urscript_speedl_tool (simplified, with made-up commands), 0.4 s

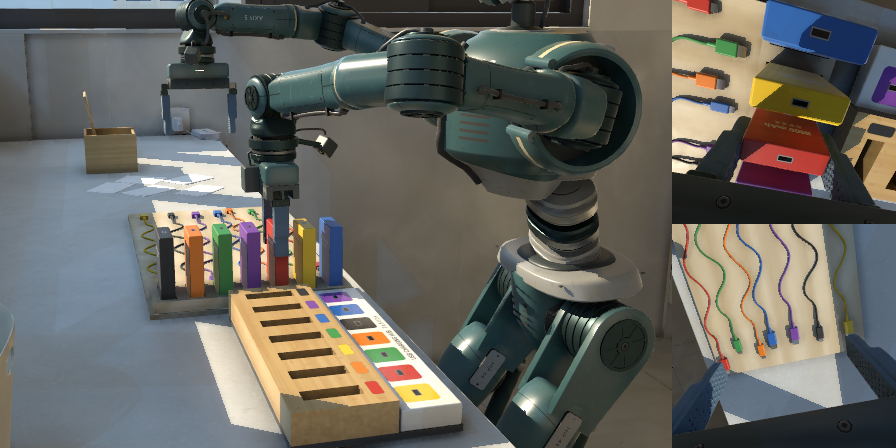R -257 244 1688, 2 99 -10, -96 -1 -27, 110. L -85 343 1239, 1 100 0, 28 0 -96, 62. Base. Camera 431, 0 25 97, 100 -1 0

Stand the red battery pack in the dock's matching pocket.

right: speedl(in_tool([0.000, 0.000, 0.000, 0.00, 0.00, 0.00]), a=5)
right: rq_move(0)
left: speedl(in_tool([0.000, 0.052, -0.116, 0.00, 0.00, -0.20]), a=5)
left: rq_move(135)
set_base([0.000, 0.000, 0.000])
